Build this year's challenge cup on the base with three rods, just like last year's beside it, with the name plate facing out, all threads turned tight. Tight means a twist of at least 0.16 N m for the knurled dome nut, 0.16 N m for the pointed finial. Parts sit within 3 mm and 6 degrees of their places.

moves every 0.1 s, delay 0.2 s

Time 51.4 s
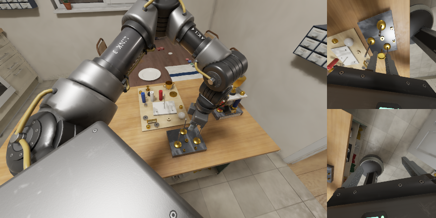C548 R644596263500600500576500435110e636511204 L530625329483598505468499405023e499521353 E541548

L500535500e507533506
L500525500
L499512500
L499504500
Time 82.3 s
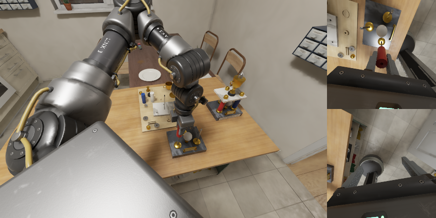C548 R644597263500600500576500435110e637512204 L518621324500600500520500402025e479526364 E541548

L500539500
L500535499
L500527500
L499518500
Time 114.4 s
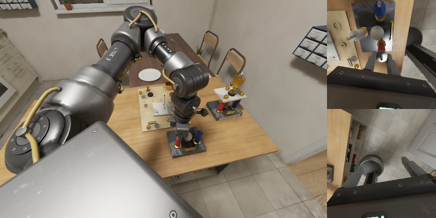C548 R644597263500600500576500435110e637511204 L518628324500600500494500400029e481534365 E541548

L500505499
L500504500
hold
hold
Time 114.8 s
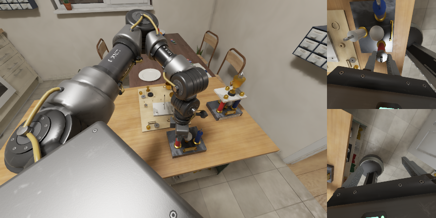C548 R644597263500600500576500435110e637511204 L518630324500600500494500400029e482536365 E541548

hold
L500501500500499500511
hold
L500500500500500500500
hold
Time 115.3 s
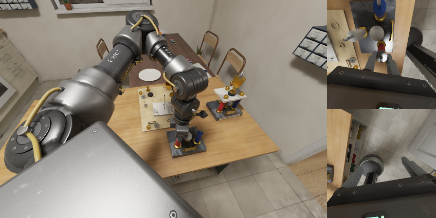C548 R644597263500600500576500435110e637511204 L518630324500600500494500400037e482536365 E541548

L500500500
hold
L499496500
L500489500
L500478500
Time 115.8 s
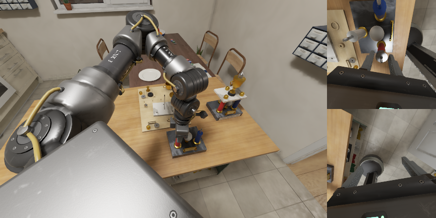C548 R644597263500600500576500435110e637511204 L518630324500600500494500400040e482536365 E541548

L499465500e490468495
L496463503500502500500e484467495
L492472509500504500500
L484494518500508500508
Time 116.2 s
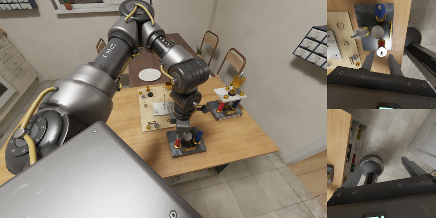C548 R644597263500600500576500435110e636512204 L517619324500600500493500400040e478526364 E541548

L477517528500512500500
L471535534500515501500
L469544537500516500500
L469545537500517500500e456536510
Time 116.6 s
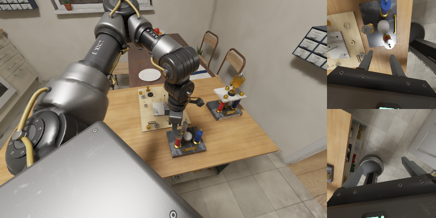C548 R644597263500600500576500435110e637511204 L510622333500600500479500402048e465531368 E541548

L468546537500517500500
L469544536500517500500
L470543535501516500500
L475536530501514499500
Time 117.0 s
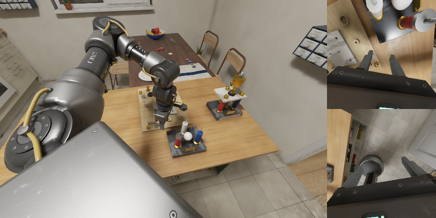C548 R644597263500600500576500435110e637511204 L498640347500600499458499409048e448544371 E541548

L482526521501510500500
L490514512500506500500
L496506505
hold
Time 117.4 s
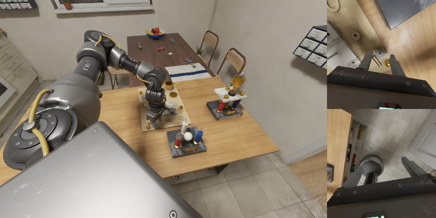C548 R644597263500600500576500435110e637511204 L490651357500600499445499417048e439552370 E541548

hold
hold
L501507500
L501514501
L501517501
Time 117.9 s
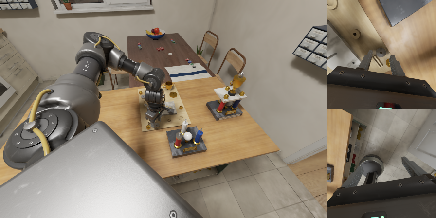C548 R644597263500600500576500435110e637511204 L490652357500600500444500417048e439552370 E541548

L500515500
L500509500
hold
hold
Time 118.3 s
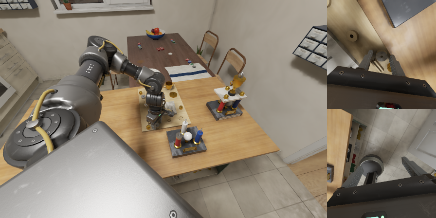C548 R644597263500600500576500435110e636511204 L490658357499600499444499417048e440556370 E541548

L500499499500500499493
hold
L500500500
L500500500500500500493
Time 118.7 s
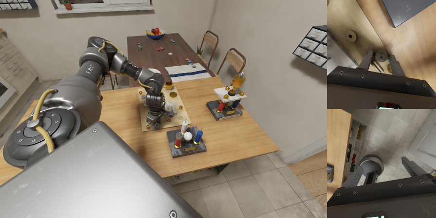C548 R644597263500600500576500435110e636511204 L490658357500600500444500417041e439556370 E541548

hold
L500500500500500500493
Le504496500
L500500500500500500493
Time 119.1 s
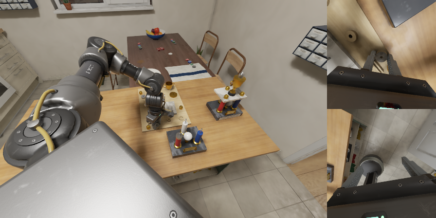C548 R644597263500600500576500435110e636511204 L490658357500600500444500417031e439556370 E541548

hold
hold
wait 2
L501494499
L504486498
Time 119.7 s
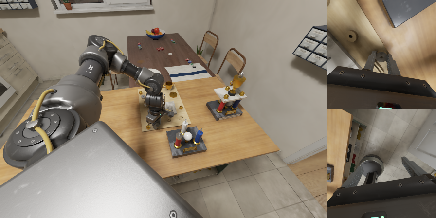C548 R644597263500600500576500435110e637511204 L490658357500600500444500417031e440555370 E541548

L513473495
L523464491
L534457487
L541455484500500501500
